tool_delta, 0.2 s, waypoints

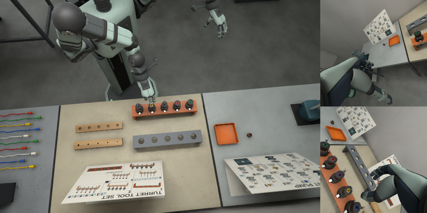R -51 807 343, 0 100 -1, 35 -1 -94, 46, tips 12 10 105, 20 69 106, 5 69 106, -8 34 55. L 262 732 664, 0 100 0, -71 0 71, 81, tips 13 10 103, 18 -89 104, 3 -89 105, -11 -90 102. Base. Camera 1087, 0 94 34, 100 0 0

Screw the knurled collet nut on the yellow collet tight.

R500501495500500500500t500500500i500501500m500500500r500500500 L499499501 B500500500
